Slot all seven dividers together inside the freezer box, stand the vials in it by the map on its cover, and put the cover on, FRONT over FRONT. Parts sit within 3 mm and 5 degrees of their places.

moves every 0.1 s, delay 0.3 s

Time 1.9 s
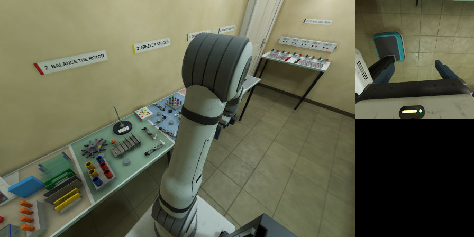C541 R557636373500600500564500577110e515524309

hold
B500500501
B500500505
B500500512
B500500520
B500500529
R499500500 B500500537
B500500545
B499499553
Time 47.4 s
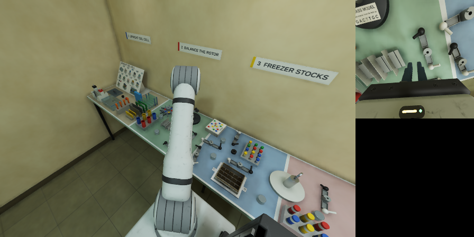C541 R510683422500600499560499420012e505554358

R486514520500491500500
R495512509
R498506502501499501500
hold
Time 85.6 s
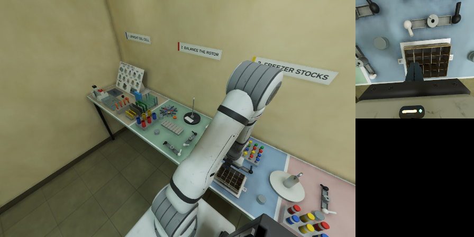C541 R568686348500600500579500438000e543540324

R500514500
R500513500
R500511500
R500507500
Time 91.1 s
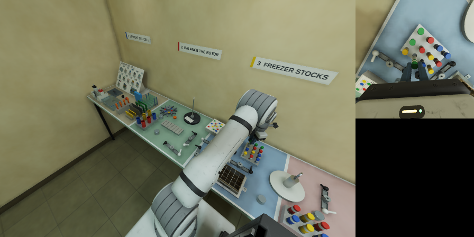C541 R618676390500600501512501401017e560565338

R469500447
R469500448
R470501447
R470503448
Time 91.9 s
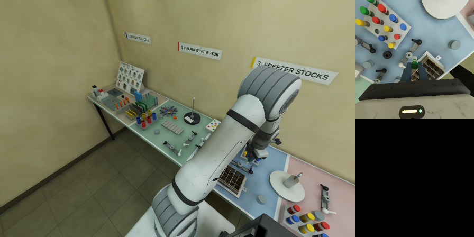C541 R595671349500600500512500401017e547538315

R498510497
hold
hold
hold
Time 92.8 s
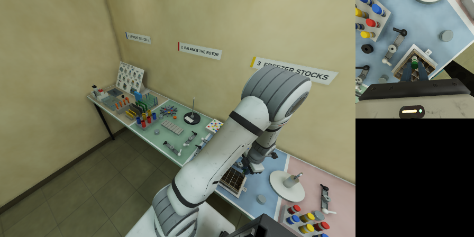C541 R590678339500600500512500401017e549539314

R500521500
R500514500
R500507500
hold
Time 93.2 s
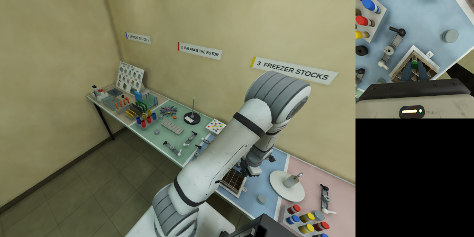C541 R590687339500600500512500401017e555545317

hold
hold
R500500500500500500510
hold
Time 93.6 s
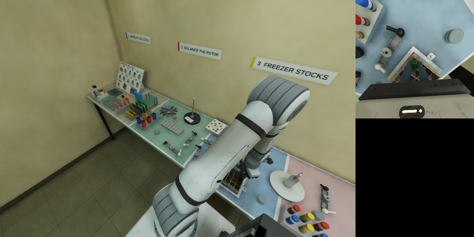C541 R590690339500600500512500401017e556547318

hold
hold
hold
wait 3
R500495500
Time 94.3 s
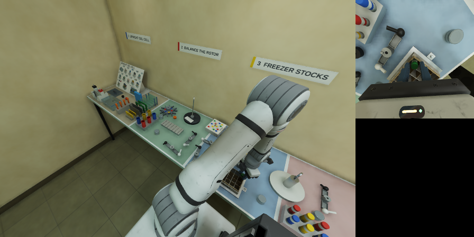C541 R590690339500600500512500401027e556547318

R500488500
R508483506
R522483517
R535487527
R540493531
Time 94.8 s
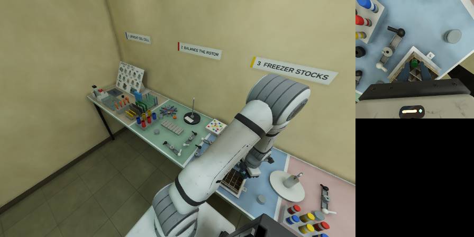C541 R590687339500600500512500401027e555545317

R541497531
R542500531
R541501530
R537502528
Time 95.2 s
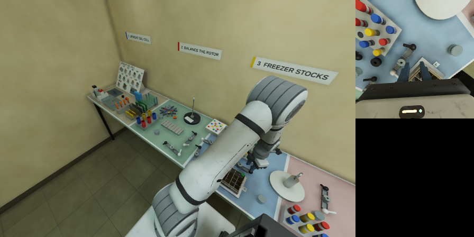C541 R603683349499600500512500401027e556547319

R528502522
R518504514
R510503507
hold
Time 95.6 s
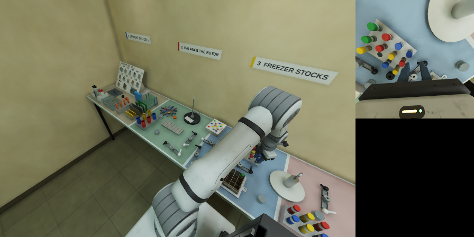C541 R619683361499600499512500401027e563557324

R501500501
hold
hold
hold
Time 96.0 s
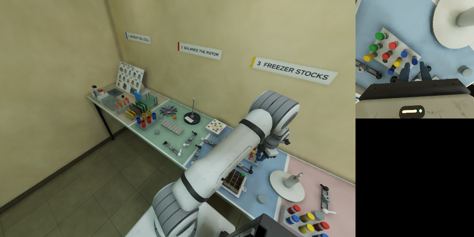C541 R622684364500600500512500401027e566561326

R500506500
R500512500
R500515500
R500512500
R499508499
hold
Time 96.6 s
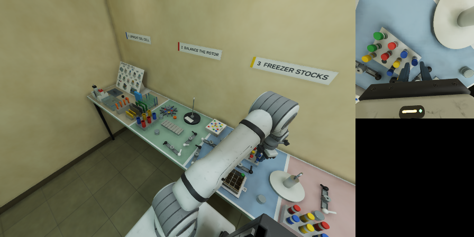C541 R622687364500600500512500401027e567563327

hold
hold
hold
R500500500500500500487
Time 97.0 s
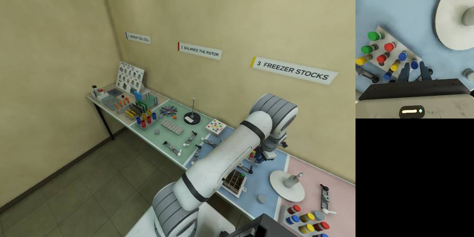C541 R622690364500600500512500401027e568565328

hold
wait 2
R500498501500500500494
R500490501
R500480500
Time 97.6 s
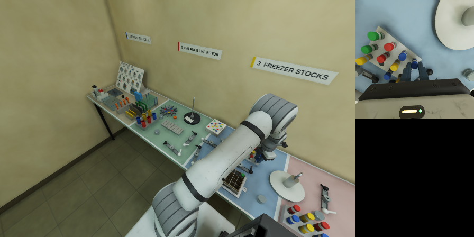C541 R622690363500600500512500401017e568565328

R500465499
R498454498
R490452492
R479461483
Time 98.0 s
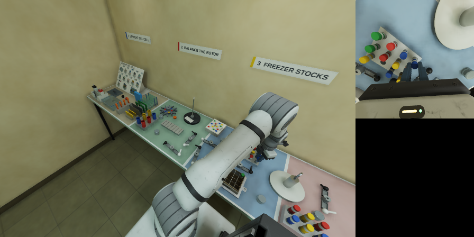C541 R622687364500600500512500401017e566563327

R468476473
R461489467
R457497464
R457500464
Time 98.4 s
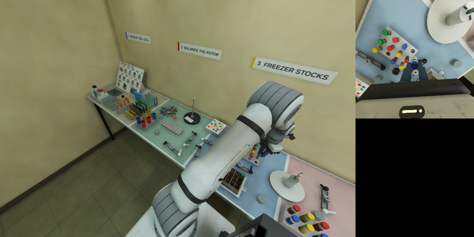C541 R619669360500600500512500401017e559551321

R457500464
R457501464
R457502464
R459505466
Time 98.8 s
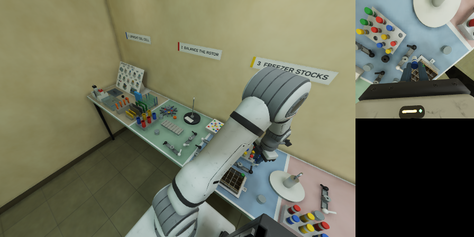C541 R603666347500600500512500401017e549539313

R471517475
R484528486
R495529495
R499521499
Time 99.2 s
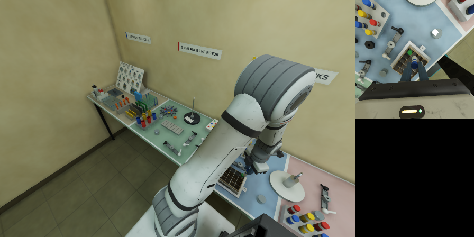C541 R584668331500600500512500401017e540531306

R500510500
hold
hold
hold
